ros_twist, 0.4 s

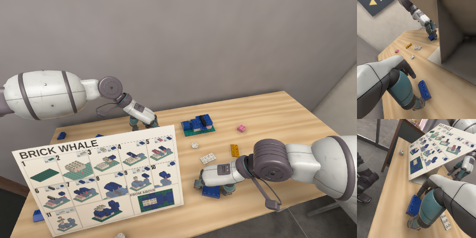R 437 -69 22, 0 0 -100, 1 100 0, 53, tips 21 8 154, 22 109 154, 9 54 93. L 621 237 56, 1 1 -100, -7 100 0, 46, tips 21 -12 153, 21 -104 154, 9 -55 93. Base. Head 11 46. Camera 226 15 595, 68 13 -72, 19 -98 0

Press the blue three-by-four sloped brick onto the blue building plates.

right_twist: {linear: {x: 0.000, y: 0.000, z: 0.000}, angular: {x: 0.00, y: 0.00, z: 0.00}}
right_gripper: {position: 0.045}
right_thumb: {thumb_x: 0.001, thumb_y: 0.014, thumb_z: -0.001}
right_index: {index_x: -0.001, index_y: -0.019, index_z: 0.000}
right_middle: {middle_x: 0.000, middle_y: 0.000, middle_z: 0.000}
left_twist: {linear: {x: 0.000, y: 0.000, z: 0.000}, angular: {x: 0.00, y: 0.00, z: 0.00}}
left_gripper: {position: 0.046}
left_thumb: {thumb_x: 0.000, thumb_y: 0.000, thumb_z: 0.000}
left_index: {index_x: 0.000, index_y: 0.000, index_z: 0.000}
left_middle: {middle_x: 0.000, middle_y: 0.000, middle_z: 0.000}
cmd_vel: {linear: {x: 0.000, y: 0.000}, angular: {z: 0.000}}
head: {pan: 0.00, tilt: 0.00}
